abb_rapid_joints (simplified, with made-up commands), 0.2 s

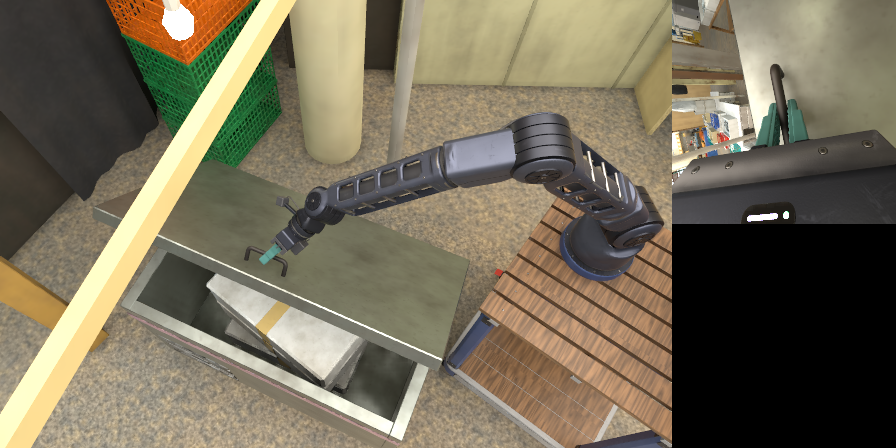R joints -50 39 -14 92 90 24 142, 810 583 1026, 35 69 -63, 18 -71 -68, 12. Camera 308 883 2269, 30 -35 -89, -78 -63 -2
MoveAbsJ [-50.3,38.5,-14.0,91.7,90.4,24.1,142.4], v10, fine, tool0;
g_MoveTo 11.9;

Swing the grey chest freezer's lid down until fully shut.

MoveAbsJ [-52.5,42.8,-13.1,88.6,90.0,20.3,143.4], v300, fine, tool0;
g_MoveTo 0.0;
